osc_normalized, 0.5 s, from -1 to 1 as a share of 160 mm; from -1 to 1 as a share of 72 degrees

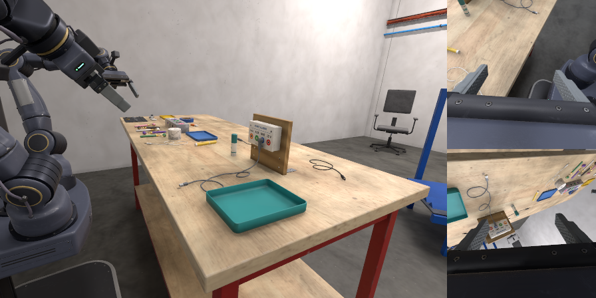R 241 -380 279, 61 51 -60, -30 85 42, 110. L 350 113 244, 22 -72 -66, -95 -30 1, 110. Base. Camera 180 -917 301, 53 80 -28, 84 -54 3

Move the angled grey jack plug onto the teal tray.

[0.081, 0.022, -0.019, -0.056, -0.017, 0.063, -1.00, -0.010, 0.009, 0.003, -0.001, -0.001, 0.000, -1.00, -0.003, 0.002, 0.000]
